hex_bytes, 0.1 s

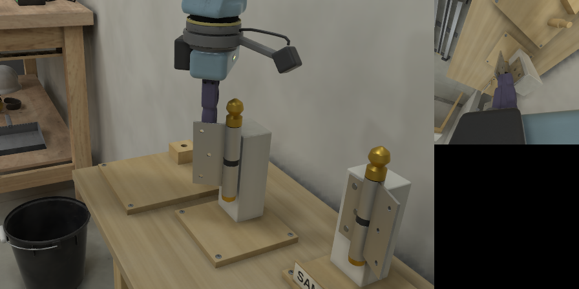R 2 219 550, 0 100 -1, 20 1 98, 0. Camera 371, 2 43 90, 100 -5 0

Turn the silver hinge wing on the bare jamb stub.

7FC7A4803800800800FFF
